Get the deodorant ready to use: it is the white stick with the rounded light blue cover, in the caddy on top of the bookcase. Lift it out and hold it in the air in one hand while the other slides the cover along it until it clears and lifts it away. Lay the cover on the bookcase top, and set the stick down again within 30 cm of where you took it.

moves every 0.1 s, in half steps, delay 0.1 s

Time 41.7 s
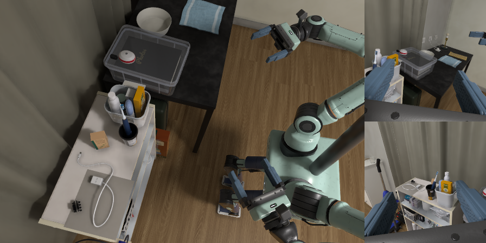C564 R581671406410507456456491589094e685657377 L558671299463507593593503537094e654662247

hold
R500496500 L500496500
R500482500e504488504 L500482500e500482506
R500464500e508474506 L500464500e500464508
R498446500e508460506 L498446500e497448512
R496434502e504454504 L496434502e497444512
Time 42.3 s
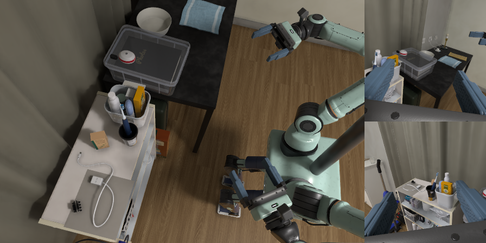C564 R581668406410507456456491589094e686656378 L558668299463507593593503537094e654660247

R496436500e502454502 L496436502e497446510
R498438500e500454502 L498438500e497448510
R500446500500500502500e500454500 L500446500500500502500e500450508
R500448502e498454500 L500448500e499450510
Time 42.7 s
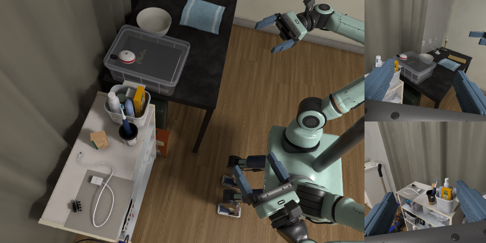C564 R581657406410507456456491589094e686648378 L558658299463507593593503537094e654651249

R500450500e498454498 L500452500e499450510
R500454500e496454496 L500454500e499450512
R500464498500500498500e494458494 L500464500e499454514
R502480500 L502480500500500498500e499468514
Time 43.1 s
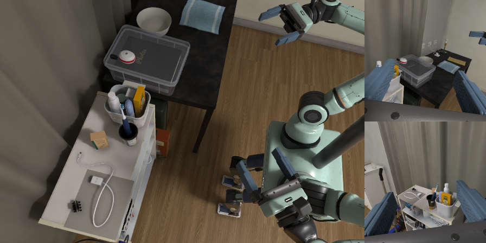C564 R581648406410506456456490589094e686640378 L558649299463507593593504537094e654642251

hold
R504502500
hold
L504496498
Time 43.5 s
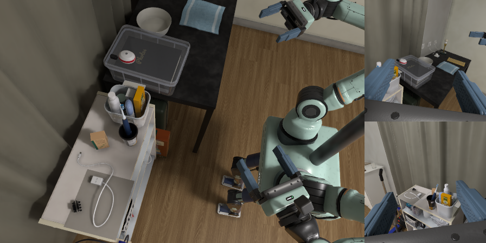C564 R580646406410507457456491589094e685637377 L557647299463507593593503537094e654638253

hold
hold
R486506495498496498500
R474514491494494496500
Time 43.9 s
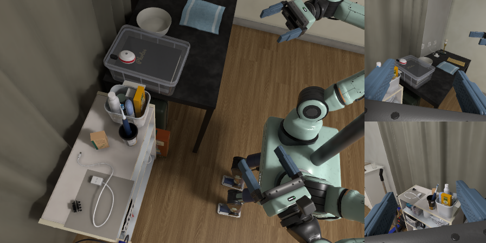C564 R581646406410507457456491589094e685637377 L558647299463507593593503537094e654638253

R445528483488488493500
R417540480483482489500
R397552474479478485500
R389558470477478483500
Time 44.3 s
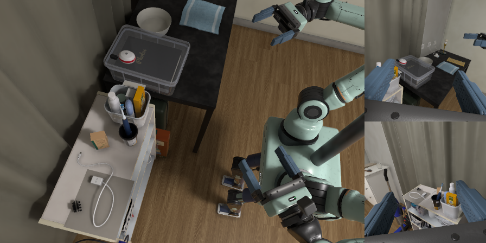C564 R574650403413508451450497587094e680634383 L558646299463507593593503537094e654638253

R386560468479480483500
R384560466483482481500
R384562468487484479500
R384562468491486477500
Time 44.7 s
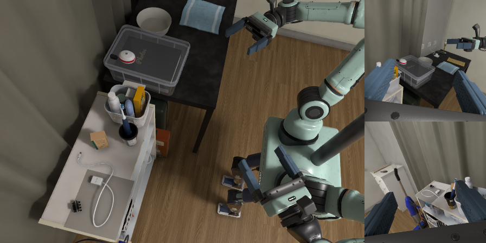C564 R554660398421509439440514579094e660629397 L558646299463507593593503537094e654638253

R384564468495490478500
R384564466501492476500
R384564466505496474500
R384564466511498473500
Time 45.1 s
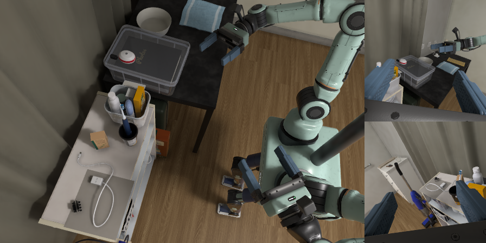C564 R535671393428517433437525574094e638629403 L558646299463507593593503537094e654638253

R384564466516502471500
R384564466520504471500
R386564466526506469500
R388562468530508470500
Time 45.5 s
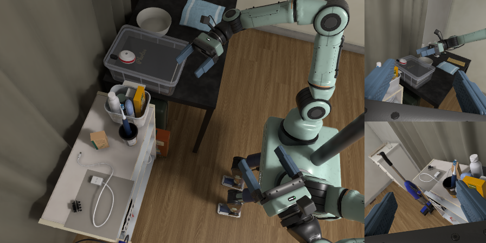C564 R515682387433534434441529575094e620632404 L558646299463507593593503537094e654638253

R393558470534510470500
R401554473536512472500
R409550475538512472500
R415546479537512474500
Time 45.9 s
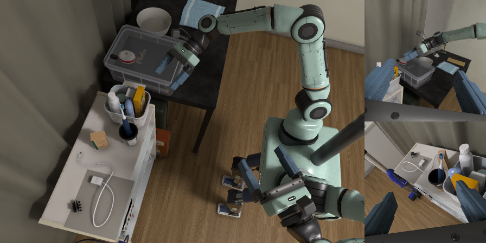C564 R497693381439557445449525582094e603637399 L558646299463507593593503537094e654638253

R421544482537512474500
R427542482539514476500
R433538482537512476500
R439532483535512480500
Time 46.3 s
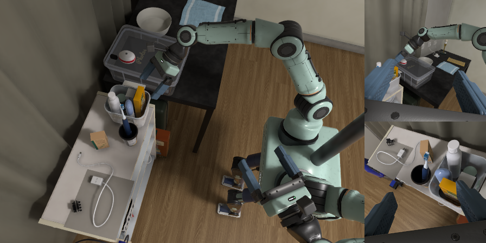C564 R483701378446576463458514590094e587644387 L558646299463507593593503537094e654638253

R451526487527510483500
R464518490521506489500
hold
R492504498
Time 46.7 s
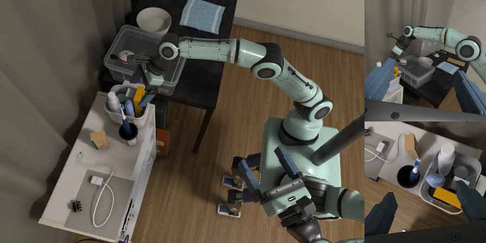C564 R474706375454586480464502593094e576654377 L558646299463507593593503537094e654638253

hold
hold
hold
R498506502500502500465
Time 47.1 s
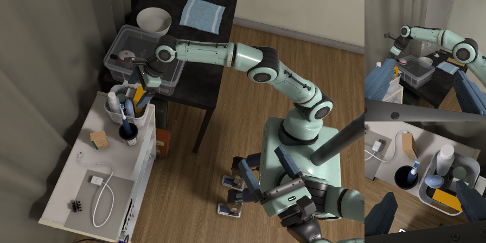C564 R473706375454587482464500593094e574656376 L558646299463507593593503537094e654638253

R494510504500506498500
R490518503502508498500
R486526505502510498500
R478544507502514498500
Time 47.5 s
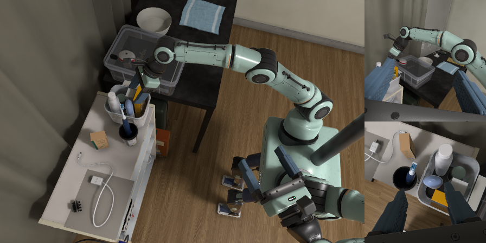C564 R472708375454588484467500595059e573658375 L558646299463507593593503537094e654638253

R467560510500518496500
R464574508500518496500
R466578506500514498500
R476570503 L500500500
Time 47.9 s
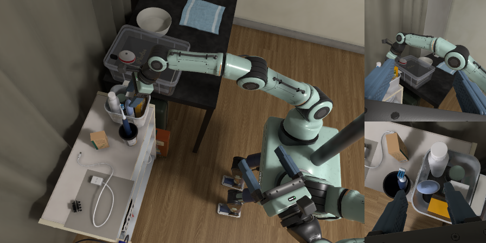C564 R467718376455589489476500597059e568665374 L558646299463507593593503537094e654638253

R482556499
R488546497
R490540497500500500500
R490538497
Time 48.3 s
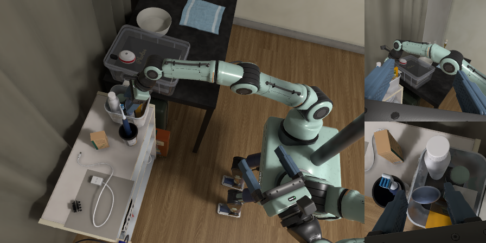C564 R464728376455589490479500598059e565673374 L558646299463507593593503537094e654638253

R492532500
R494522500
R498510500
hold
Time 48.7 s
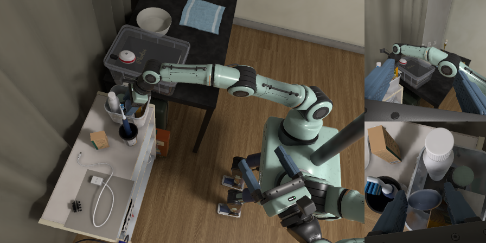C564 R462733376455589490479500598059e563677374 L558646299463507593593503537094e654638253

hold
hold
hold
R500500500500500500460 L494506502500500498500
R500500500500500500460 L488512503498498494500
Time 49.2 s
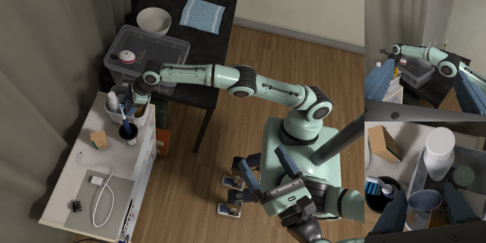C564 R463733376455589490479500598059e563677374 L558646299463507593593503537094e654638253

R500500500500500500460 L476526507497498490500
R500500500500500500490 L466536508495496486500
R500500500500500500490 L453550512495496482500
R500498500500500500490 L443560513495494478500
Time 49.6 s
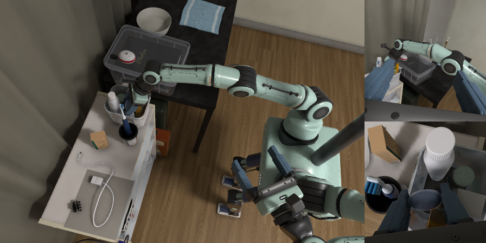C564 R463733376455589490479500598048e563677374 L554651300462511592592499538094e651636253

R500486504 L437566517493494476500
R500470506498500504500 L435570517491494476500
R499450512494502506500 L435572517491496477500
R499436512491502510500 L435572515491496479500
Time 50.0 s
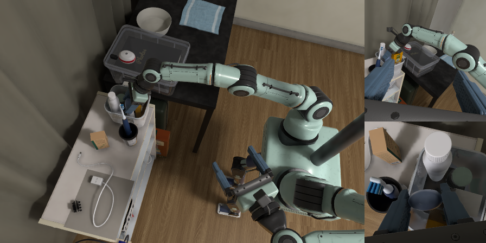C564 R462730377454588490479500598048e564676374 L543662303462520590590487541094e640632254

R499420516489502509500 L435572513491494481500
R501406518489500511500 L435572511489494481500
R501388522487500513500 L435574511489496483500
R505378520485500515500 L435574509489496485500
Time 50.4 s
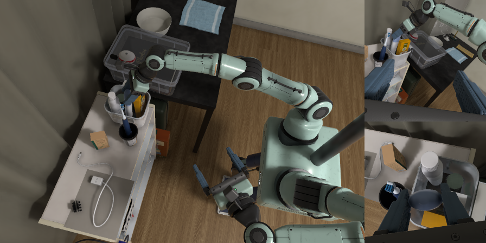C564 R462717380449585485479505598048e566670377 L532674305462529588587479544094e626629255

R520384495483492509500 L437576509489496487500
R540402462482482503500 L438574507486498491500
R560426423480470493500 L440576505486498493500
R571448400481466489500 L438576501484498495500
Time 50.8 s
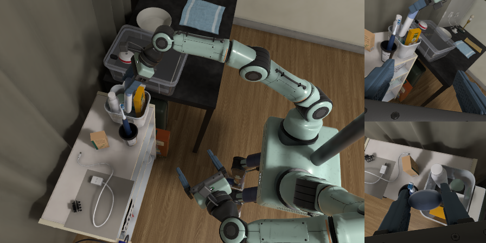C564 R466698378446580474474513596048e571663381 L521687307463538585585477547094e610629258

R574470384483464485500 L440578501484500497500
R571490378485466487500 L438576499484500501500
R557514375487470489500 L440578497484502503500
R543534374486476491500 L440578495482502507500
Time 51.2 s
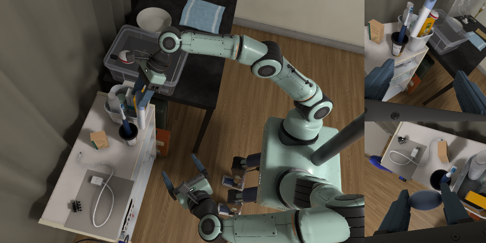C564 R478693359459580456456525587048e576654379 L511700307464546581585480549094e596631261

R528554379488484491500 L442580491479504511500
R518566383490488493500e496502458 L442578491479506515500
R510578388492492496500e490510453 L447576489479506517500
R504582394494496498500e486516455 L449572487479508519500
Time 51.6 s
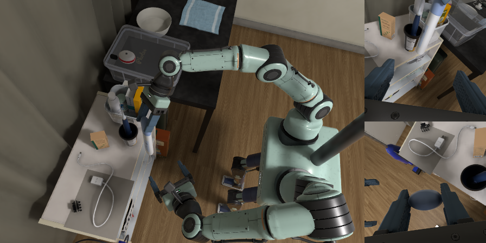C564 R483702338467579447449532580048e577652373 L501713305463553577587491548094e583635264

R499582402e484524459 L457564488481506519500
R499578412496500500500e484528463 L465554488483506517500
R498562432 L474538493487504513500
R499544452496500502500 L482526493492504508500
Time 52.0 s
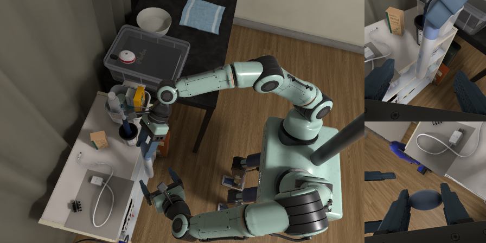C564 R483716322469577445449535578048e575655366 L494724303461557572589505545094e574640266

R497522474 L490512497496502504500
hold
hold
hold
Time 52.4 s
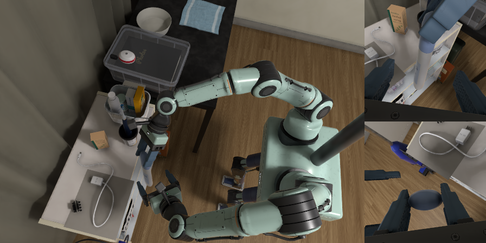C564 R483720317468576444448535578048e573658363 L492726303460558571590509543094e571642266

L495508510500500500465
L487518523502502500500
L476536545
L467546558502504498500
L465548562502504498500
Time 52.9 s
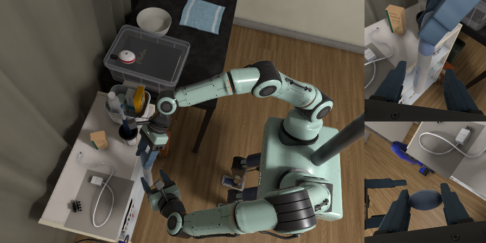C564 R483720317468576444448535578048e573658363 L490729306461557572590508543059e568644268

L469544556502504498500
L474536545
L480528535502502500500
L487516521
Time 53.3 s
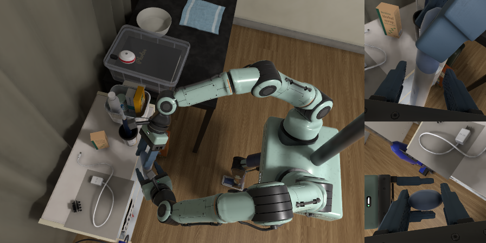C564 R483720317468576444448535578048e573658363 L485737316463557573591507541059e560651272

hold
L498502502
hold
L500500500500500500460
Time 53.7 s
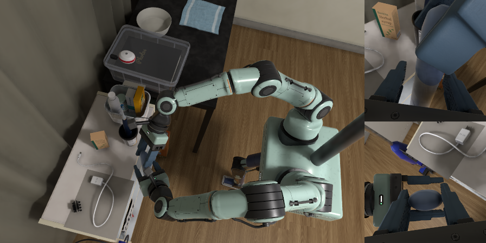C564 R483720317468576444448536578048e573658363 L483739318463556574591507540059e558653273

L500500500500500500460
L500500500500500500460
L502500500500500500490
L502500500500500500490
L502500500500500500490
hold
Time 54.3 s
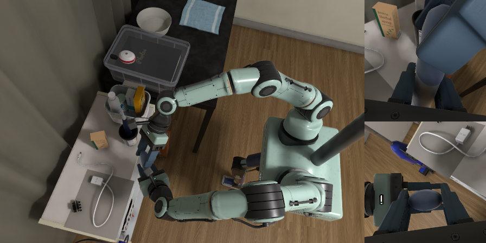C564 R483720317468577444448536578048e573658363 L483739318463556574591507540032e558653273

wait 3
R498492502
R498486504
R498478508
R495470510
R495466512
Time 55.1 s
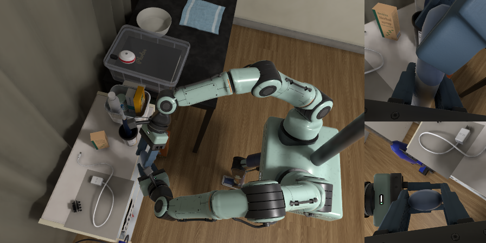C564 R483720317468577444448535578048e573658363 L483738319463556574591506540032e559653273

R495460514
R499470512
R497468512
R497462514
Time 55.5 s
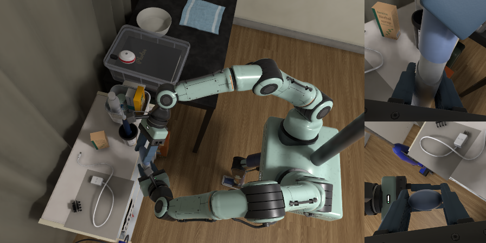C564 R482714319468576444448536578048e574657364 L483739319463556574591507540032e558653273

R495456516
R497456516
R497462514
R497476510
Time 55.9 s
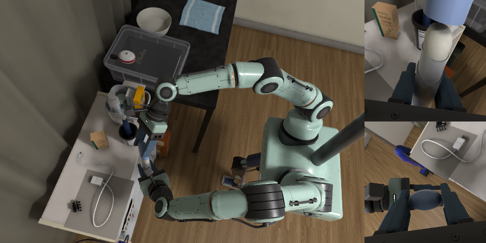C564 R482707322468576444448536578048e575656365 L483739319463556574591507540032e558653273

hold
hold
hold
R508510506 L492500500500498500500
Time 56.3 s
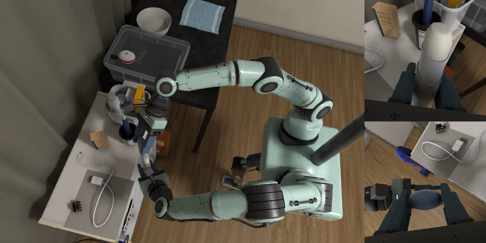C564 R481704323468576444448536578048e574656366 L483739319463556574591507540032e558653273

R515524517 L484500497502498500500
R524550533502500500500 L470502496504494500500
R528576546504502500500 L458504496506492502500
R520602547508506502500 L440506495508490502500
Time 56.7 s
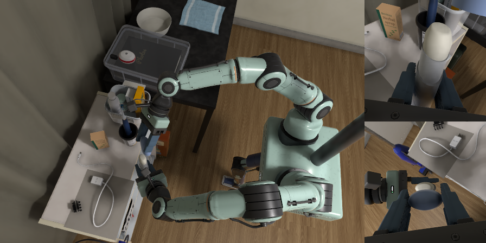C564 R484709326468577444448535578048e576654367 L480739318462555574591506542032e557654273

R502618540514510505500 L426506492508488504500
R473624521522514507500 L416508492510486505500
R448622501528518509500 L412508491510486505500
R427612484529522512500 L412508489512484505500
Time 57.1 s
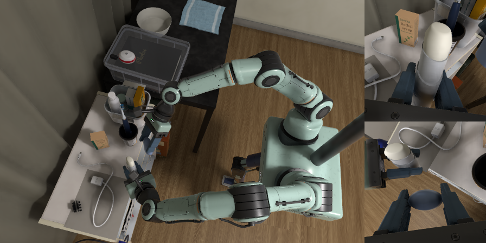C564 R483728332463580453452527584048e576654369 L468740317456551574587506548032e552661274

R415604473529522512500 L416508492510486505500
R413600471529522512500 L426506492510486505500
R422596470527518511500 L438504493508488504500
R441584475520514509500 L454502496
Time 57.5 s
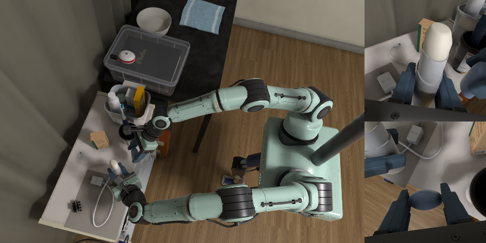C564 R470747329453584472462509592048e568669356 L454742316449545573583505555032e547672275

R461568482514510507500 L468502496504494502500
R478550491
R490538495
R496528498
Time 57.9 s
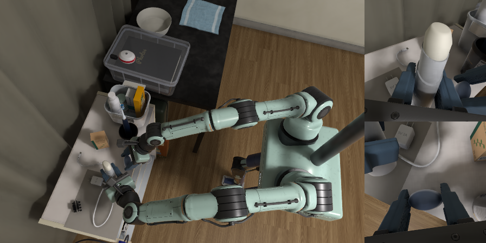C564 R463758326449584482467501594048e564687348 L449742315446543572581504558032e545677275

R500522498
R500514498500500502500 L500500500
hold
hold
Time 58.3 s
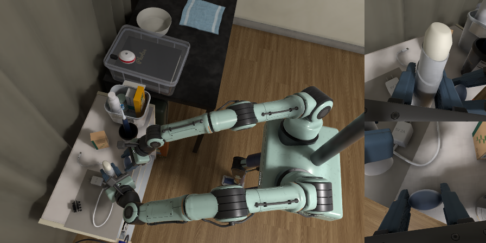C564 R463761326448584482467500594048e564690348 L449742315446543572581505558032e544677275

hold
hold
R500508500500500500531
hold
hold
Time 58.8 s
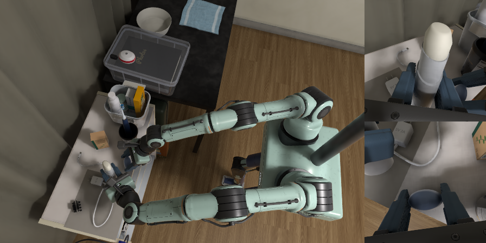C564 R463761326448584482467500595057e564689347 L449742315446543572581505558032e544677275

hold
hold
R502488500
R504474500
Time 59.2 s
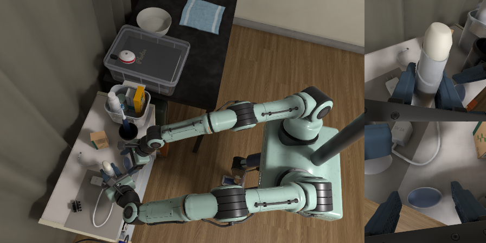C564 R463762326448584482467500595079e564690347 L449742315446543572581505558032e544677275

R506450502
R510430503500500500515
R514408507
R518392507
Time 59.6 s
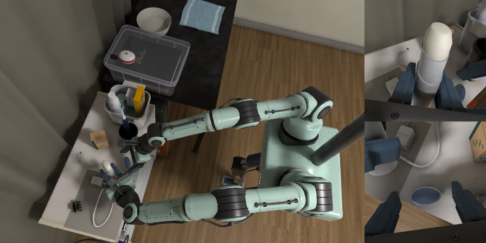C564 R464755326448584482467500595093e565684347 L449742315446543572581504558032e544677275

R517384515
R519384523 L500500502
R516398541 L497500514502502502500
R515416551 L492502532506502502500
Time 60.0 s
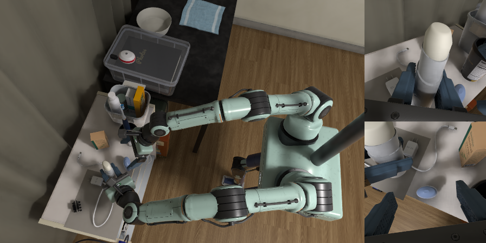C564 R466736328448584482467500595094e569671348 L449742315446543572581504558032e544677275

R511440551500500498500 L485502563514504505500e487534525
R508460538 L477502591520506507500e482552537
R505478522 L474506611524508509500
L472512611524508509500
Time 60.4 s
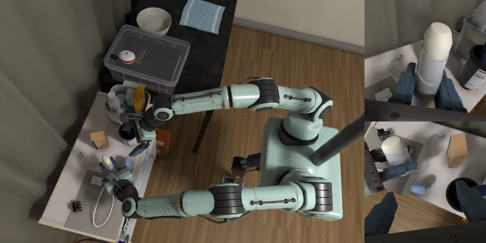C564 R469724336448584482467500594094e573662353 L447742324447537576582503557032e543682279

L479522591520506507500
L485530561514504505500
L492532532508502504500
L495530514504500502500
